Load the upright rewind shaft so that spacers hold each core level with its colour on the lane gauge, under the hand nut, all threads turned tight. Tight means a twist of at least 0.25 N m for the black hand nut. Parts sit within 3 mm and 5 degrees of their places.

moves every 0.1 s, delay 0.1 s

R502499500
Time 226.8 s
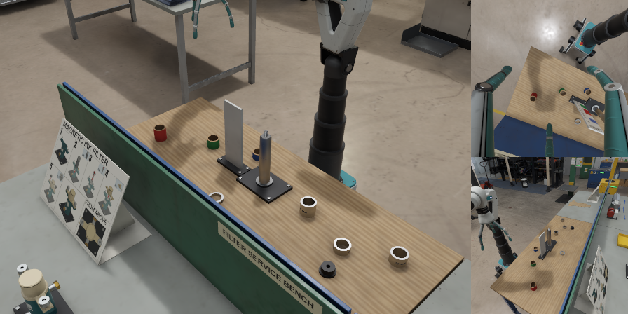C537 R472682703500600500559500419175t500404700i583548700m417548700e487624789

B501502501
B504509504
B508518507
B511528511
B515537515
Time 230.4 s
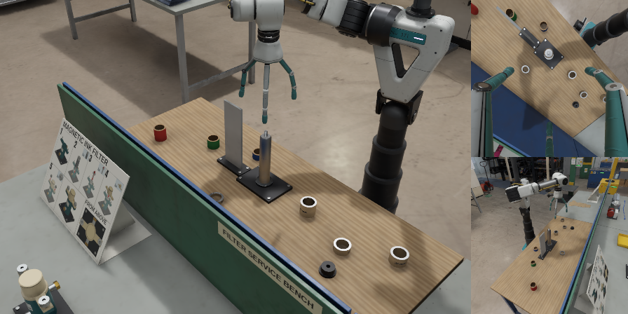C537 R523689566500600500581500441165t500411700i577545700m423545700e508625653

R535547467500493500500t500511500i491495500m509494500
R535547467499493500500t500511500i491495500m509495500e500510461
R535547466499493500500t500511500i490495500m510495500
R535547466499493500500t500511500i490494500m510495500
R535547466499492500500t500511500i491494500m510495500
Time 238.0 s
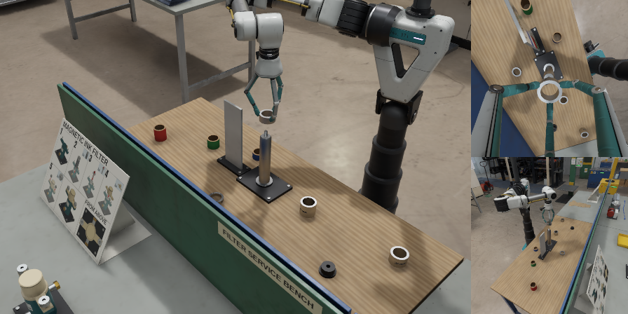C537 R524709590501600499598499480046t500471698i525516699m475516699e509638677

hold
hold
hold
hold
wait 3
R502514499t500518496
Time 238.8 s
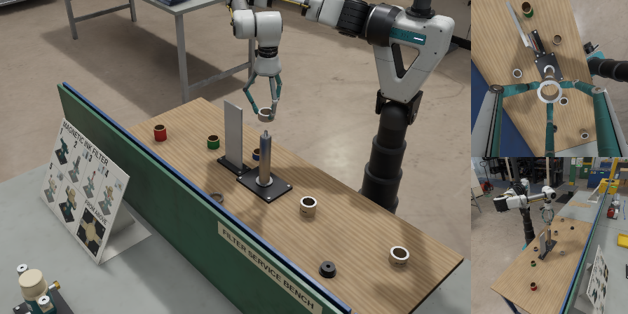C537 R523709590501600500598499480046t500471698i525516699m475516699e509638677

R501529499
R501542499
R501545499500501501500m527485490
R502539500t500518496i473485491m527486491
R502532500t500517496i474485491m526486491
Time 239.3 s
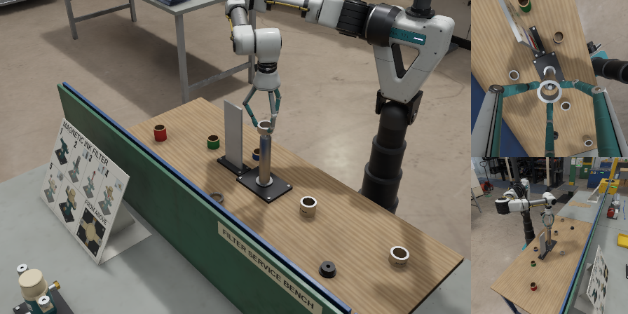C537 R523724589500600501598500479046t500471698i525515699m475515699e507642676

R501531500
R501537500e499510499
R500545499t500516496i475486491m525486491e498509496
R499549499
R499545498
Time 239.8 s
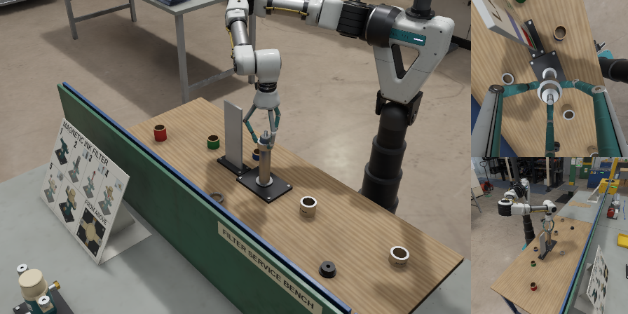C537 R523739590500600501598500479046t500471698i526515699m475516698e507645674

R498538497t500517496i471485490m525484491
R498524497t500518495i469484489m526483490
hold
Rt500517496i470485490m525482491
hold
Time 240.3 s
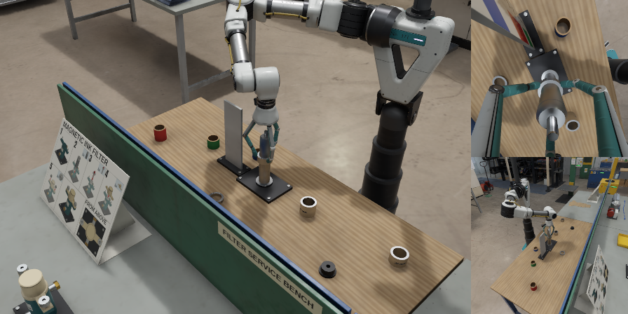C537 R523752589500600501598500479046t500472698i527516699m476517698e506649670

hold
R498500496t500509498i484492496m513491496
R497500495498500501500t500500499i500500501m500500501
R498502496495500504500t500499500i501500500m499500500
R500505499492500508500
R504507503488500512500i495497499
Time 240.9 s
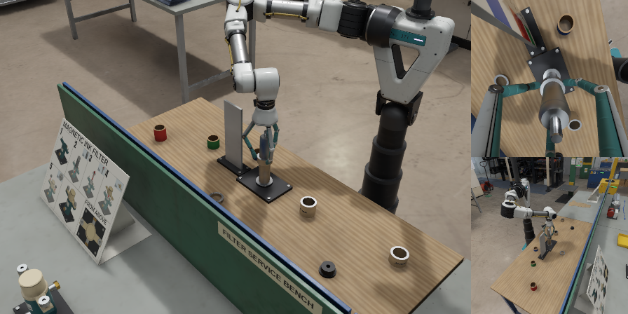C537 R522753588498600498598501479052t500471698i534520700m476517699e506649670

R506509505485500514500
R506510506483500516500i493496499
R507511506483500516500i492495499
R507512505483500516500i491495498
R507514504484500515500i490494498
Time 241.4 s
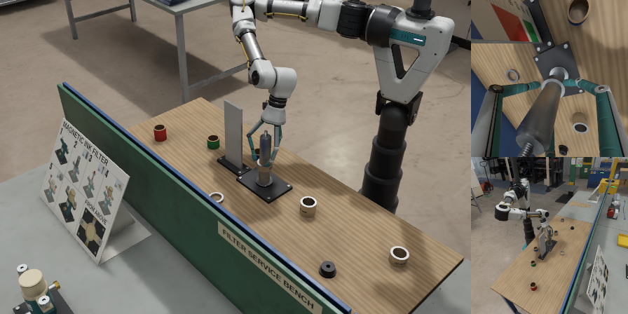C537 R522757589478595476596516477052t500471698i533519700m475517698e508653681

R505524502488500511500i490494498
R502533500i490494499e500517496
R500535498i490494499e498519494
R499528498i490494499e498514494
R499517499i490493499e500509496
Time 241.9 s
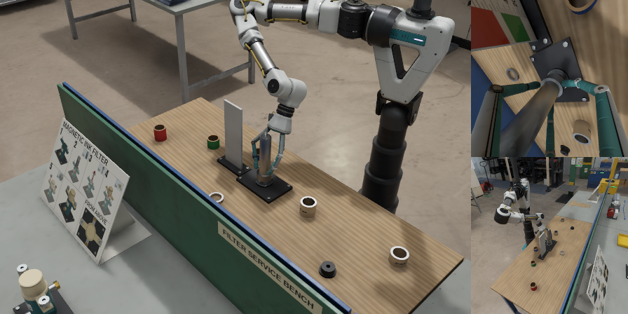C537 R524769590468588464594523475050t500471698i530518699m475517698e509659683

Ri490493499
R498502498i490493499
hold
Ri490494499
hold
R499500499t500494500i496497499m494503500
R502499502t500490501i499499500m491504501
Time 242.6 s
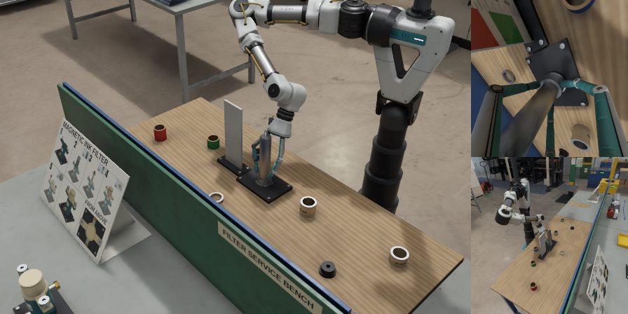C537 R524772590469588464594523475049t500471698i528517699m475517698e509661682

R503490503i501500500m491503501
R502474502t500495501i502501501
R500457500503500498500i503501500
R499448498509500493500i505503500
R497443496514500488500t500499500m499500500
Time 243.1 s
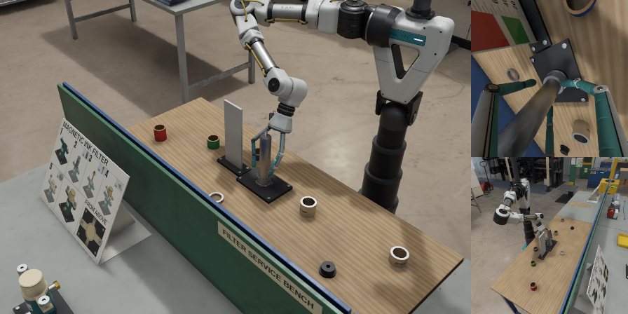C537 R524765591468588464594524475063t500461699i530517699m466520699e510660686

R497442494516500485500
R497442493517500484500e496482488
R498442493517500483500e493480481
R498441493516499484500e492481479
R498440494514499486500e494480479
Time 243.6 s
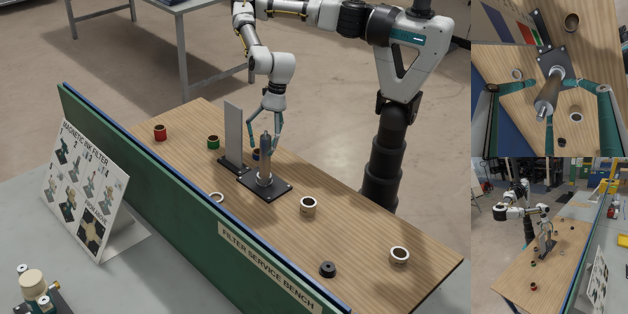C537 R523742590486598486597510478067t500460699i534520699m465520699e509652683

R499438497510500490500
R499435501
R492439509
R479450521
R466466533501500500500
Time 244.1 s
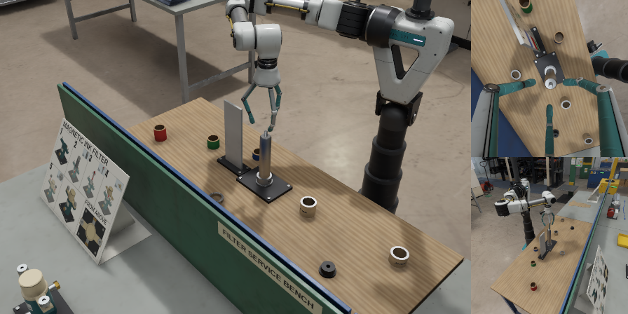C537 R522716590500600499598500479067t500460699i534520699m465520699e508645678

R457482541
R453493545
R452498547
R452499547
R452499547
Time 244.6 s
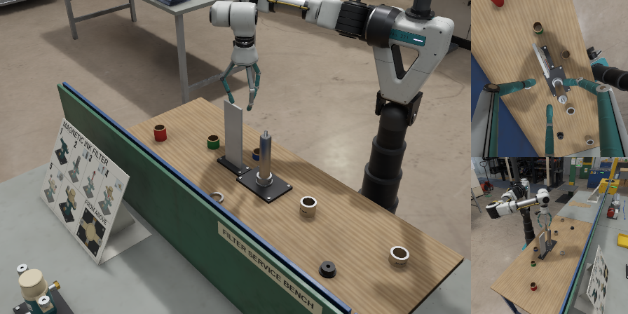C537 R504707606500600499598499479067t500460699i534520699m465520699e514649693

R453500546
R454504546
R456510547
R459519547
R465529545
